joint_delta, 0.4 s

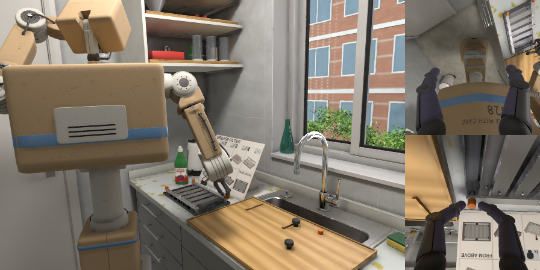R joints -21 19 8 110 8 -82 -29, 249 -489 50, 14 -36 -92, 93 37 0, 23, tips 0 -21 146, 0 18 146. L joints 147 -6 -103 89 -70 57 -81, 284 15 504, 0 0 -100, 0 -100 0, 126, tips 0 75 146, 0 -74 147. Torso joints 660. Base. Camera -926 -156 552, 97 -19 -17, -20 -98 -4

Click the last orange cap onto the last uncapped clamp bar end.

R495493520527494477489503t500499500i500503500
